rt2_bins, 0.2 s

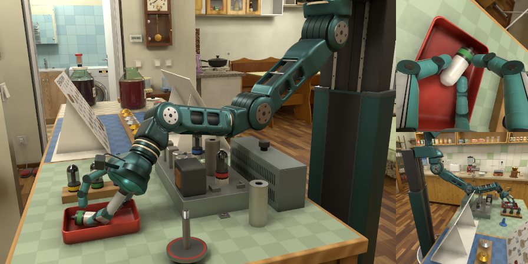R 784 -70 875, 56 -41 -72, -41 -89 18, 36, tips 0 -27 152, 22 13 152, -23 13 152. Base. Camera 1023 585 1215, -60 -76 -25, -78 63 -2

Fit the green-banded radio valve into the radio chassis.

0 127 128 137 128 128 128 178 128 128 128 128 127 129 128 128 128 128 128 128
